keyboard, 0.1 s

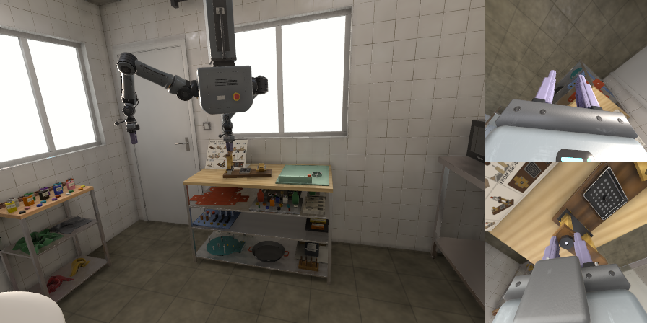R -141 431 2113, 0 100 0, 73 0 -68, 32. L -752 239 1653, 0 100 0, -21 0 98, 40. Base. Camera 655, -2 25 97, 100 7 0

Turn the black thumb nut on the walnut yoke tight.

R> x14
